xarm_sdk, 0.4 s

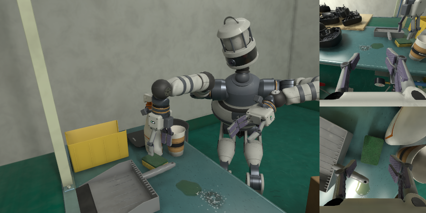R 564 -292 812, -5 -13 -99, -95 32 0, 85. L 497 1 853, 74 -56 -37, -60 -80 0, 70. Camera 1291 -8 1230, -89 -33 -31, -32 94 -8
right.set_servo_cartesian([564.1, -292.4, 812.0, 180.0, -8.1, -108.4])
right.set_gripper_position(602)
left.set_servo_cartesian([496.8, 0.8, 853.4, -179.4, -68.1, -37.7])
left.set_gripper_position(495)

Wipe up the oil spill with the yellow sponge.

right.set_servo_cartesian([563.6, -303.4, 792.6, 179.6, -23.2, -111.0])
right.set_gripper_position(598)
left.set_servo_cartesian([496.7, 0.8, 853.0, -179.4, -68.1, -37.7])
